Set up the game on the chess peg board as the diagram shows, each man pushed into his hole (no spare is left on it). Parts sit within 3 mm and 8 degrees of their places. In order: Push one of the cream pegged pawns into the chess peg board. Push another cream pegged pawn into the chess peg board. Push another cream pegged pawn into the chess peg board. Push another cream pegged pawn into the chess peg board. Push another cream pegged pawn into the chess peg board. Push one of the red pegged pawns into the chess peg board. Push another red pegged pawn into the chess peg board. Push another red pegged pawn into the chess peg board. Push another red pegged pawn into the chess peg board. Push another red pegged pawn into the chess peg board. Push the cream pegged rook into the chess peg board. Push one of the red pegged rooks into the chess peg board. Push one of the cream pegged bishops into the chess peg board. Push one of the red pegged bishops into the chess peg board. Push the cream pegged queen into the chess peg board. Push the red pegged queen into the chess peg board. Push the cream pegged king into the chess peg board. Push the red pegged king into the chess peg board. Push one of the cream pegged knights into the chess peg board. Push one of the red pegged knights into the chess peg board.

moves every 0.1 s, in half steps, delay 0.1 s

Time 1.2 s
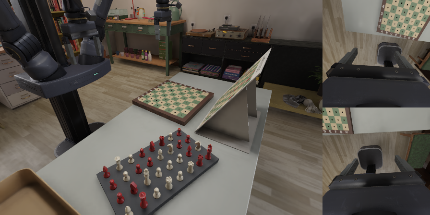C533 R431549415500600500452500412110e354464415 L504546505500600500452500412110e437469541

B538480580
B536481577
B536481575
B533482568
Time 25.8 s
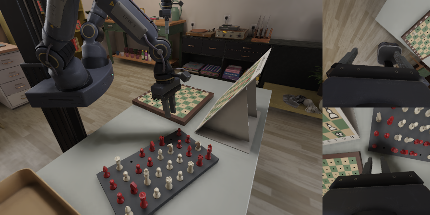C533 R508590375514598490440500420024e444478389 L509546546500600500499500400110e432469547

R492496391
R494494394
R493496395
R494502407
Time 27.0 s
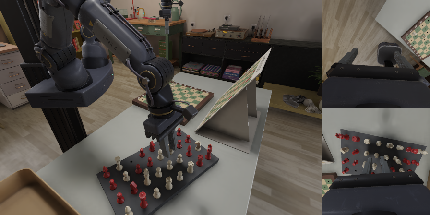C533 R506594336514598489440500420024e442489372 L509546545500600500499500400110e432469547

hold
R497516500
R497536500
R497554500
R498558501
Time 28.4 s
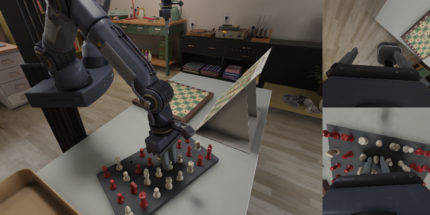C533 R506608335514598489439500420017e447496369 L509546546500600500499500400110e432469547

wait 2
R498496501
R498486501
R498470501
R497448507
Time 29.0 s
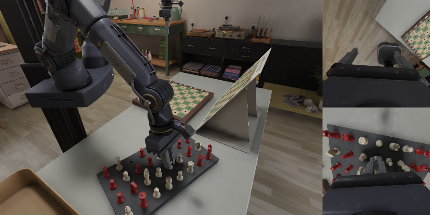C533 R506607335514598489439500420011e447496369 L509546545500600500499500400110e432469547

R498430518
R500430546
R500438573
R501460592e489460540
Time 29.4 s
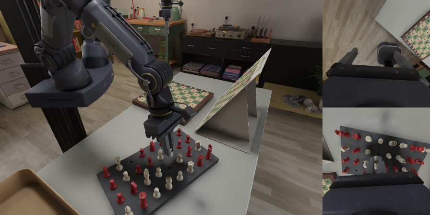C533 R506594340514598489439500420011e443487374 L509546545500600500499500400110e432469547

R501484602
R502498608
R502504608
R501504607
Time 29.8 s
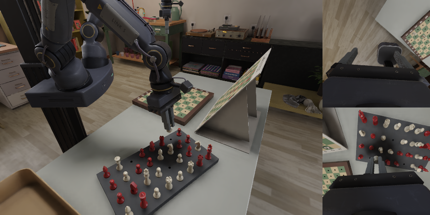C533 R507590361514598489439500420011e442480383 L509546546500600500499500400110e432469547

R501504609
R501506607
R502506608
R500506605
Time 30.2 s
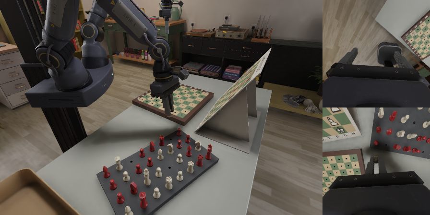C533 R508591385514598489439500420011e445477394 L509546546500600500499500400110e432469547

R501506607
R501506607
R502504608
R501506609
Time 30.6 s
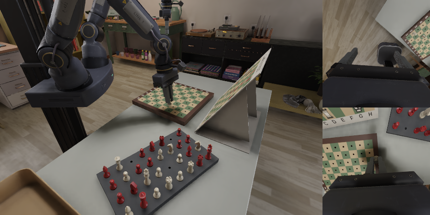C533 R508592407514598489439500420011e448476407 L509546546500600500499500400110e432469547

R501506607
R503506605e516512557
R503506603
R501518582
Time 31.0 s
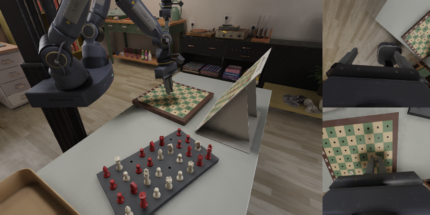C533 R509594430514598489439500421011e452477420 L509546546500600500499500400110e432469547

R499528554
R499528527
R499518508
R499508498
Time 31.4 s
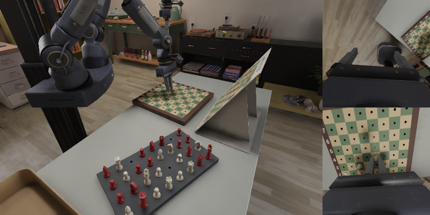C533 R510599444514598489439500420011e455482430 L509546546500600500499500400110e432469547

R498502497
hold
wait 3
R498498497
hold
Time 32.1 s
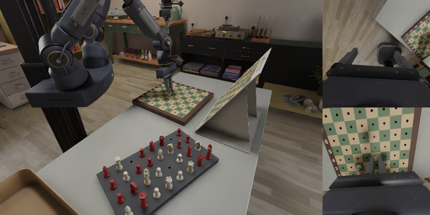C533 R510600444514598489439500420011e456482430 L509546546500600500499500400110e432469547

hold
hold
R500508500
R498518501
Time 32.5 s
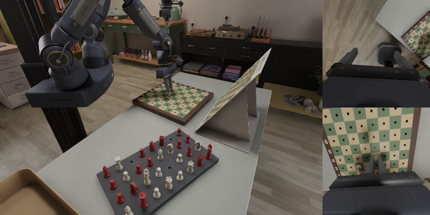C533 R510600443514598489439500420011e456482429 L509546546500600500499500400110e432469547

R498520501
R497518500
R499516498
R499516498
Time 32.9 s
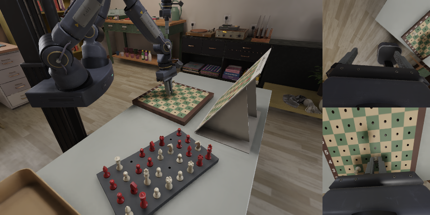C533 R510604444514598489439500420011e457484431 L509546546500600500499500400110e432469547

R498520497
R499524496
R499524496
hold
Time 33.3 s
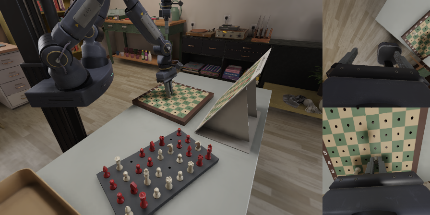C533 R510606444514598489439500420011e459485432 L508546546500600500499500400110e432469547

hold
hold
R498514497
R499506498501500502513
R497504500
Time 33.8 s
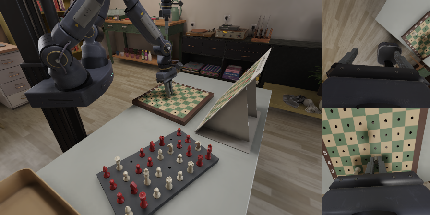C533 R510606444514598489439500420011e458485431 L509547546500600500499500400110e433469547

R497502500500500500500
hold
R499502498
hold
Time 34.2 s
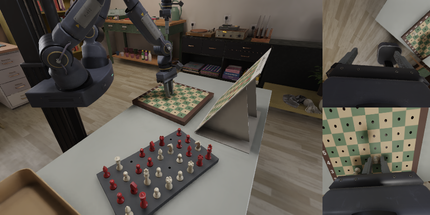C533 R510606444514598489439499420024e458485432 L509546546500600500499500400110e432469547

R499496498
R497486500
R499472498
R499454488
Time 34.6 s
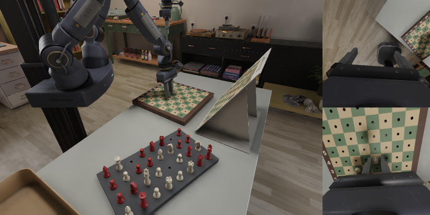C533 R510605444514598489439500420024e458485431 L509546546500600500499500400110e432469547

R499440471
R499450440
R503470413
R504484394
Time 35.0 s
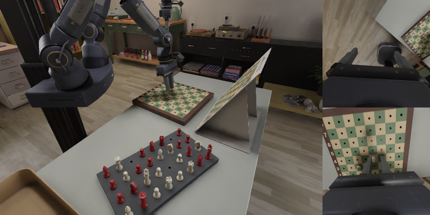C533 R510595438514598489440500420024e453479424 L509546546500600500499500400110e432469547

R504490390
R502494394
R503494393
R503496396
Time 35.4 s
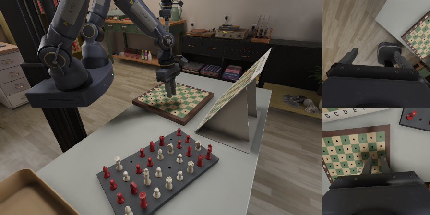C533 R511592412513599490440500420024e450477407 L509546546500600500499500400110e432469547

R503494393e491508435
R503494393
R505494392
R504496394
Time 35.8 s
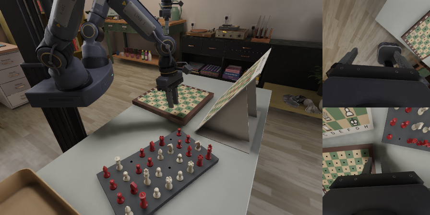C533 R512591389514599489440500420024e448479394 L509546546500600500499500400110e432469547

R504494397
R503494393
R503494396
R503494396
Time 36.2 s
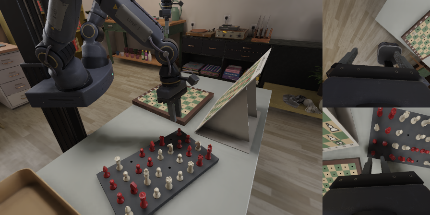C533 R513590369514599490440500420024e446482386 L509546546500600500499500400110e432469547

R502496398
R502502408
R502508430
R502514457
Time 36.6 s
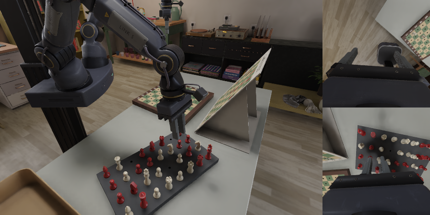C533 R514590347513599490439500420024e446487377 L509546545500600500499500400110e432469547

R499518481
R499512496
R498504501
hold
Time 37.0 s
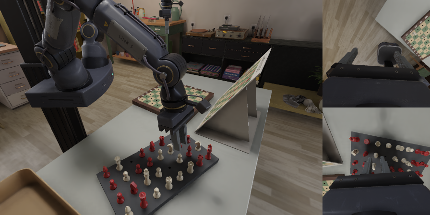C533 R514594341514599490439500420024e447491374 L509546545500600500499500400110e432469547

R498500501
hold
R498498501
hold
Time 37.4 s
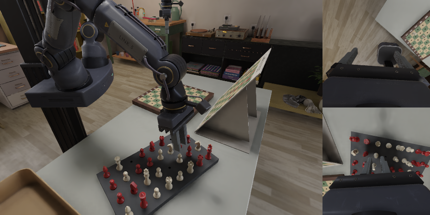C533 R514594341514598489439500420024e447491374 L509546546500600500499500400110e432469547

hold
hold
R498498504
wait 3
R498516501
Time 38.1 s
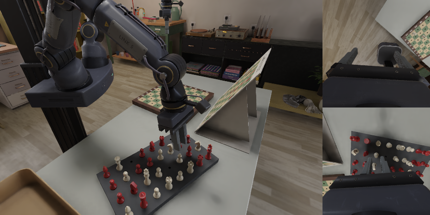C533 R514594342514598489439500420024e447491374 L509546546500600500499500400110e432469547

R500536503
R498554504
R497556502
R497544502
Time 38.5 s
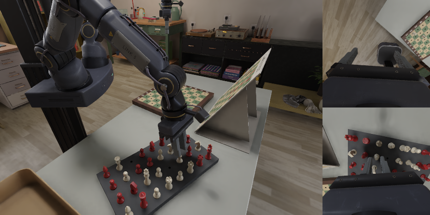C533 R514603342513599489440500420024e450495374 L509546546500600500499500400110e432469547

R498526501
R500510500
hold
R498498501
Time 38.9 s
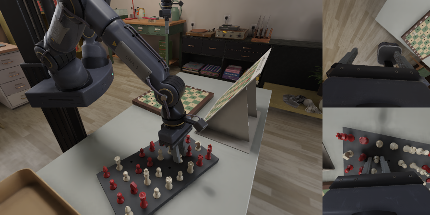C533 R514608342514598489439500420024e452498373 L509546546500600500499500400110e432469547

R498498501500500500476
hold
hold
hold
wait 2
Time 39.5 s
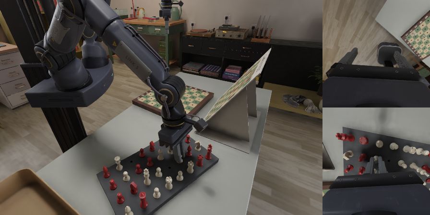C533 R515608342514599489439500420011e452498373 L509546546500600500499500400110e432469547

R498496501
R498484501
R497468502
R496446508
R494430516
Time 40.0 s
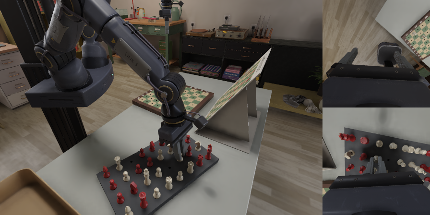C533 R514605342514598489439500420011e451497373 L509546545500600500499500400110e432469547

R485430545
R475442576
R468464598
R468488605
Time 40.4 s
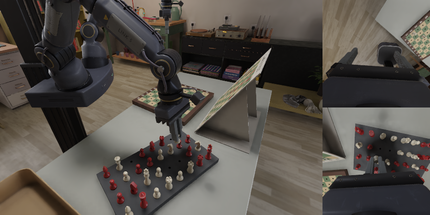C533 R512591351514598489439500420011e445485379 L509546545500600500499500400110e432469547

R467502611e489468540
R466504609
R467506606
R466506609
